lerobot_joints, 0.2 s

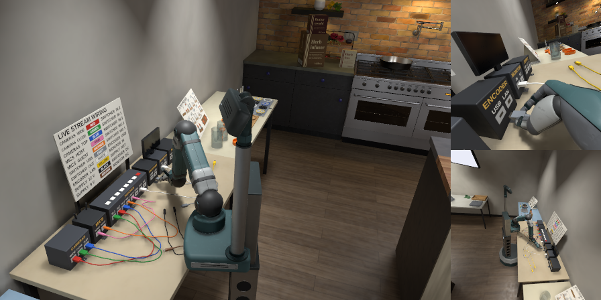R joints 63 46 120 -48 70, 365 -517 898, 78 -29 -56, -37 -93 -3, 3, tips 16 34 124, 16 60 126, 6 44 63. Torso joints 647. Base. Camera -10 1220 2043, 1 -88 -48, -100 -3 3
{"j1.pos": 63.0, "j2.pos": 45.7, "j3.pos": 120.4, "j4.pos": -48.4, "j5.pos": 69.7, "grip.pos": 3, "thumb_x.pos": 15.6, "thumb_y.pos": 34.1, "thumb_z.pos": 124.0, "index_x.pos": 15.8, "index_y.pos": 59.5, "index_z.pos": 126.0, "middle_x.pos": 6.3, "middle_y.pos": 44.0, "middle_z.pos": 63.0, "t1.pos": 647.3, "forward.pos": 0.0, "left.pos": 0.0, "turn_left.pos": 0.0}

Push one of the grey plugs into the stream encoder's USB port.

{"j1.pos": 62.7, "j2.pos": 45.9, "j3.pos": 119.9, "j4.pos": -48.4, "j5.pos": 69.7, "grip.pos": 0, "thumb_x.pos": 18.6, "thumb_y.pos": 60.8, "thumb_z.pos": 112.5, "index_x.pos": 21.1, "index_y.pos": 30.6, "index_z.pos": 112.2, "middle_x.pos": 6.2, "middle_y.pos": 43.9, "middle_z.pos": 62.8, "t1.pos": 647.2, "forward.pos": 0.1, "left.pos": 0.0, "turn_left.pos": 0.0}
